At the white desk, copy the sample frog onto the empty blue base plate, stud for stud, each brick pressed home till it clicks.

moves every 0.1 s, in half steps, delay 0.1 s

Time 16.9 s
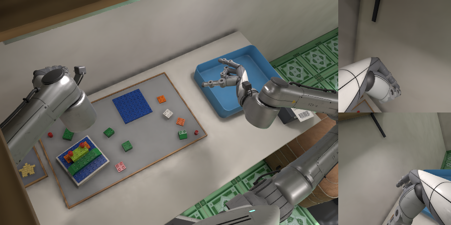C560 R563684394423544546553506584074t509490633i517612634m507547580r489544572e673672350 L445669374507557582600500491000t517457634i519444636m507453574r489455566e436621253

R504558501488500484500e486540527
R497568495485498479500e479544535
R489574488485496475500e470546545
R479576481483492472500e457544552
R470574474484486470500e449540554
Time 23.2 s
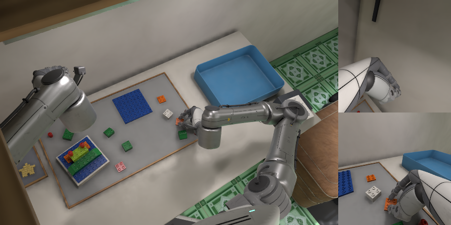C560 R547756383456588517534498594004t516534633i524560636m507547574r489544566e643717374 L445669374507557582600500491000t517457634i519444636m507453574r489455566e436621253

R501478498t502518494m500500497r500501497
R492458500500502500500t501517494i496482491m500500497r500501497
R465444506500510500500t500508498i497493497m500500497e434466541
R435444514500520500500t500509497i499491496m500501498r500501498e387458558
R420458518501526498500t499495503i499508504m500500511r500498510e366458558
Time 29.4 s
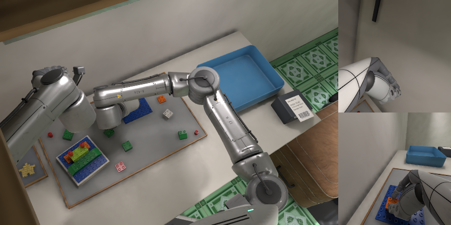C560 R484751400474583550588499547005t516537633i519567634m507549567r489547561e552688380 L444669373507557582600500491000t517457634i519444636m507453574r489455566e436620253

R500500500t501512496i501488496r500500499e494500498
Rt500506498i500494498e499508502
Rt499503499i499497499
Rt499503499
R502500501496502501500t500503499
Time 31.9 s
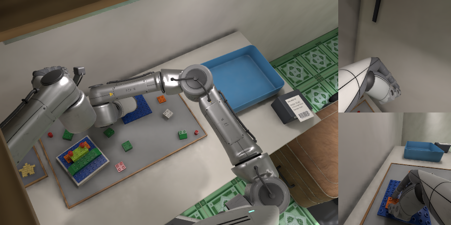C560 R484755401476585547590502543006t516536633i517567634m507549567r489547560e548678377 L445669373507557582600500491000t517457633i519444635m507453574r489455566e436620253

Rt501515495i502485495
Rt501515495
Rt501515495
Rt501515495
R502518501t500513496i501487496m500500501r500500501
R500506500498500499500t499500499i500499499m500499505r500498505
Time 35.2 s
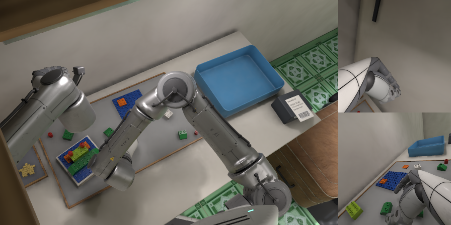C560 R481748360445565553571502571036t513515634i516587636m507547580r489543571e530660358 L445669373507557582600500491000t517457633i519444635m507453574r489455566e436620253

R479526523t501507500i500495500
R479524521t500503500i500495500
R484518518t501503500i500496500
R490514512t500503500
R496506505t500499500
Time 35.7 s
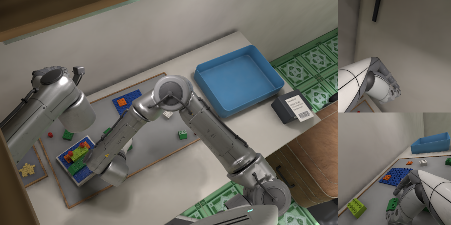C560 R475755365445564554571502570027t514520634i516579636m507547580r489543571e528665359 L444669373507557582600500491000t517457633i519444635m507453574r489455566e436620253

Rt501508499i501491499m500500499r500501499
Rt500502500i500499500m499500500r500501500
hold
Rt500499500i499500500m500500501r500500501
Rt501504500i500495500
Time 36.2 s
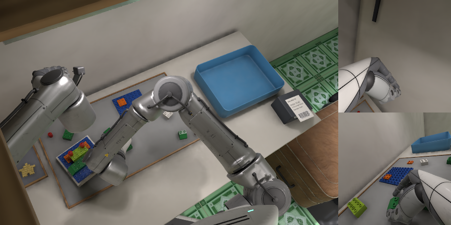C560 R475755366445564554571502571022t514524634i517577635m506547580r489544571e528666359 L445669373507557582600500491000t517457633i519444635m507453574r489455566e436620253

Rt501505500i500495500
Rt501505500i500495500 Li500504499
Rt500501500i500498500
Rt500506498i500493498m500500499r500500499
Rt501513497i502486496m500500496r500500497
Rt502519495i503482494 Li501503499
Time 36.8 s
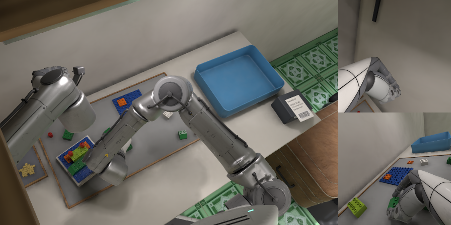C560 R475755366445564554571502571016t515527634i516572636m507547580r489544571e528666359 L444669373507557582600500491000t517457634i518444636m507453574r489455566e436620253

Rt501518495m500500497r500500497
Rt501519495i502483495m500500497r500500497
Rt502518495m500500497r500500497
Rt501518495m500500497r500500497
Rt501518495m500500497r500501497
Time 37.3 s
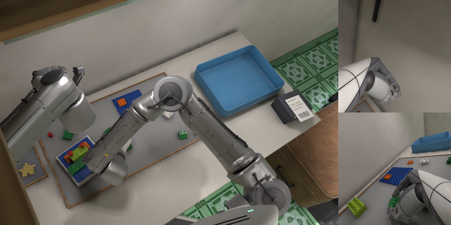C560 R475755366445564554571502571014t515528634i517571635m507547574r489544566e528666359 L444669373507557582600500491000t517457634i519444636m507453574r489455566e436620253

R502496501t501518495m500500497r500501497
R502480501t501518495m500500497r500501497
R502462501500498500500t501518495m500500497r500501497
R508458509500486500500t501518495m500501497
R513466519500474500500t501518495r500501499
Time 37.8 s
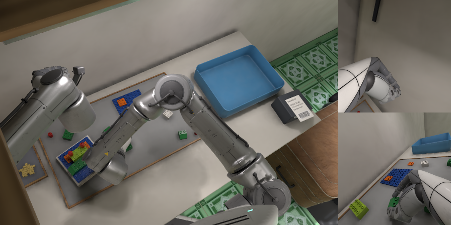C560 R475751366445564553570502571014t515529634i516571635m507548570r489545562e529663359 L444669373507557582600500491000t517457634i519444636m507453574r489455566e436620253

R519476527500466500500t501518495
R521482529500464500500t501518495
R520486531500462500500t501518495
R518490530500462500500t501518495
R517494528500462500500t501518495
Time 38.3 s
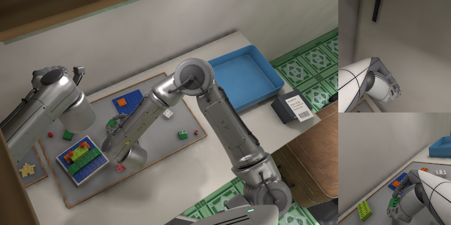C560 R478746372432564535547502588015t515529634i516571635m507548568r489546561e543652366 L445669373507557582600500491000t517457634i519444636m507453574r489455566e436621253

R517494528500462500500t501518495e563478527
R517496528500462500500t501518495e567480528
R517498528500462500500t501518495e571486529
R517500528500462500500t501518495e573492528
R514500529499462502500t501518495
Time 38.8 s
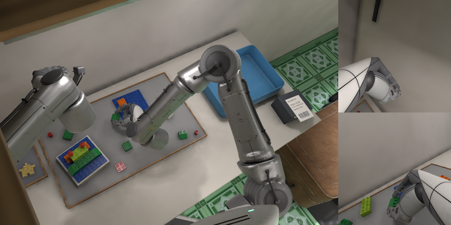C560 R481745378424564509514502599015t515529634i516571635m507548568r489546561e560647373 L445669373507557582600500491000t517457634i519444636m507453574r489455566e436620253

R514502529499462502500t501518495e589518537
R514504529500462500500t501518495e604536543
R516506530500462500500t501518495e618556546
R516508530500462500500t500518495e615570541
R514510531499464502500t500518495e593568530
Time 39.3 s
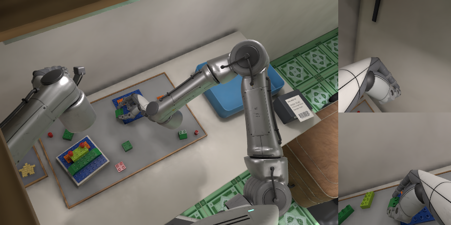C560 R484746384426565483479502598015t515529634i516571635m507548568r489546561e585652382 L445669374507557582600500491000t517457634i519444636m507453574r489455566e436621253

R512512531499466502500t500518495e568552518
R508514521499474502500t500518495e536540511
R506512514499482502500t500518495e519528508
R502506507500490500500t500518495e507516504
Rt500518495e499510502
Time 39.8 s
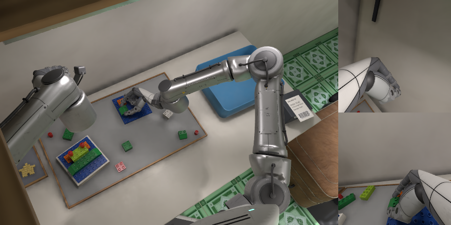C560 R488750390432564464454502589015t515529634i516571635m507548568r489546561e600664387 L445669374507557582600500491000t517457634i519444636m507453574r489455566e436620253

Rt500518495
Rt500518495
R501498498t500518495
Rt500518495
Rt500518495
R499498498t500518495
Rt500518495 Li500502499
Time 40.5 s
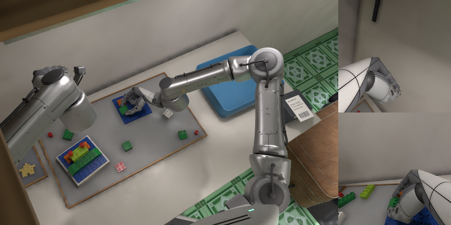C560 R488750390433564463453502588015t515529634i516571635m507548568r489546561e601665387 L445669374507557582600500491000t517457634i519444636m507453574r489455566e436621253

Rt500518495
Rt500518495
Rt500518495
R499502496t500518495
R498508493502502501500t499518495
R498510493t499518495
R499510496t499518495
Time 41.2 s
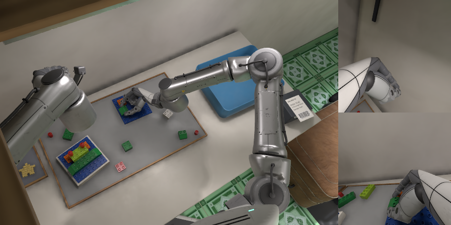C560 R487751390433564463453501588015t515529634i516571635m507548568r489546561e601666387 L445669374507557582600500491000t517457633i518444635m507453574r489455566e436621253

Rt499518495e503522505
R502502499t499518495 Li501503499
Rt499518495
R500500500t499518495
R498498499t499518495i503482494e501514502 Li500503499
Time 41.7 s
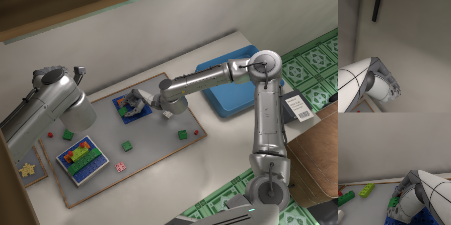C560 R487753390433565464454501589015t515529634i516571635m507548568r489546561e602669388 L445669374507557582600500491000t517457633i519444635m507453574r489455566e436620253

R497498497t499518495
R497500495t499518495
R500500494t499518495
R502498494t499518495i502483495e508516502
R506498495t499518495e514518502
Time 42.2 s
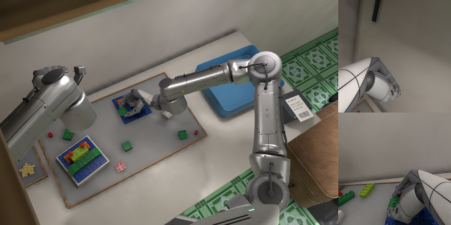C560 R487753389433565464454501589015t515529634i517571635m507548568r489546561e603671388 L445669374507557582600500491000t517457633i519444635m507453574r489455566e436620253

R504502499t499518495
R502506501t499518495
R498510499t499518495
R498514499t499518495e499526504
R500518500t499518495e505530504
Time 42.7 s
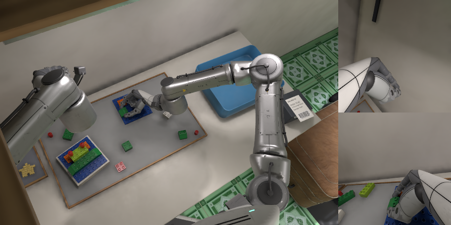C560 R487753389433564464453501589015t515529634i516570635m507548568r489546561e605674389 L445669373507557582600500491000t517457633i519444635m507453574r489455566e436620253

R500518500t499518495e505532504
R500518500t499518495e497526503
R500518500t501518495e495518503
Rt501518495e493514502
Rt501518495
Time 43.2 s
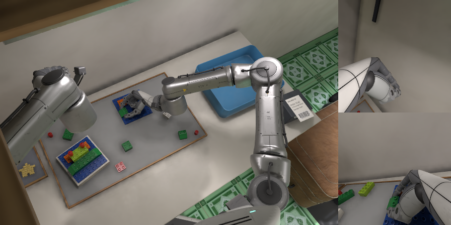C560 R487755389432564464453501588015t515528634i517570635m507548568r489546561e606678389 L445669373507557582600500491000t517457633i519444635m507453574r489455566e436620253

Rt501518495
R500510500t501509498i501491498
R501500498500500500500t500500501i500499500
R501496498t500499500i500501500
R501494496e502510501
R504482499t500500499i500501500e511502499
R508464502i500501500e509482497
